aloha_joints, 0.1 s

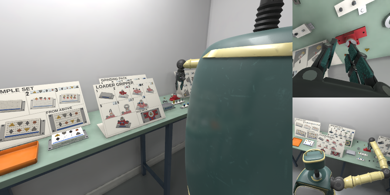R joints 121 68 59 96 85 80 -113, 775 -568 1010, 23 -20 -95, 64 77 0, 32. Torso joints 602. Base. Camera -60 415 1276, 78 -55 -28, -58 -81 -2
[2.111, 1.187, 1.032, 1.682, 1.476, 1.394, -1.975, 0.28, 0.602, 0.000, 0.000, 0.000]

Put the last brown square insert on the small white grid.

[2.065, 1.129, 1.038, 1.544, 1.516, 1.283, -2.237, 0.28, 0.602, 0.000, 0.000, 0.000]
